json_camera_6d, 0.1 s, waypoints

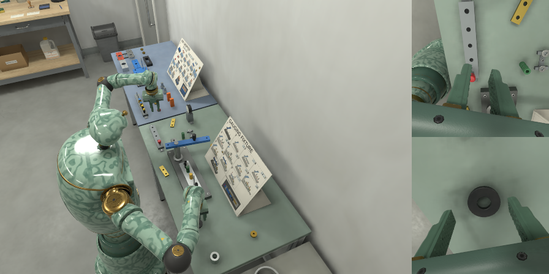R -46 388 1315, 2 70 72, 97 -17 15, 70. L -292 -162 1623, 2 71 71, 99 -10 7, 24. Base. Camera 1252, -2 -70 -71
{"right": {"position": [-0.046, 0.388, 1.315], "rotation": [-0.226, -0.695, 0.683, 0.974, -0.174, 0.146], "gripper": 0.070}, "left": {"position": [-0.292, -0.162, 1.623], "rotation": [-0.121, -0.700, 0.704, 0.993, -0.098, 0.073], "gripper": 0.024}, "base": [0.000, 0.000, 0.000]}

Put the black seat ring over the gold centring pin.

{"right": {"position": [-0.041, 0.404, 1.328], "rotation": [-0.211, -0.697, 0.685, 0.977, -0.161, 0.138], "gripper": 0.070}, "left": {"position": [-0.292, -0.161, 1.623], "rotation": [-0.119, -0.702, 0.702, 0.993, -0.097, 0.072], "gripper": 0.024}, "base": [0.000, 0.000, 0.000]}
